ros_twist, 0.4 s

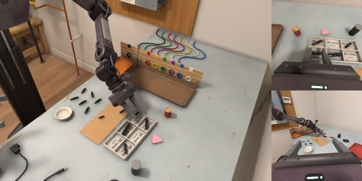R 395 -146 965, 39 92 -8, 92 -39 1, 110. L 611 248 822, 71 12 -69, 16 -99 0, 34. Camera 985 -156 1455, -50 53 -68, 71 71 3

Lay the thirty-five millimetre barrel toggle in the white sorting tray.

right_twist: {linear: {x: 0.000, y: 0.000, z: 0.000}, angular: {x: 0.00, y: 0.00, z: 0.00}}
right_gripper: {position: 0.110}
left_twist: {linear: {x: 0.011, y: -0.001, z: -0.024}, angular: {x: -0.01, y: -0.02, z: -0.02}}
left_gripper: {position: 0.001}
